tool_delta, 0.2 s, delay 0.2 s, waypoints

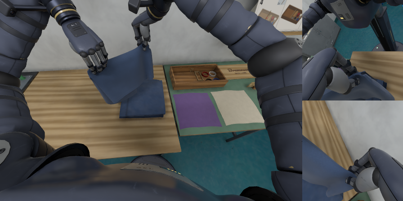R -38 245 443, -1 100 1, -69 -1 72, 2, tips 16 34 125, 22 52 126, 2 51 127, -13 47 122, -28 49 109. L -195 246 292, 1 100 -1, -69 1 72, 2, tips 14 -31 124, 21 -48 125, 4 -48 126, -13 -48 122, -28 -49 110. Base. Head 12 56. Camera 599, 0 83 56, 100 0 0

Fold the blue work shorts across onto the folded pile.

R500499499501500499498t504540480i497476488m503484491r500500500l500501500 L500499499499499500498t505463482i498521489m501511493r500502500l500499500 B500500625
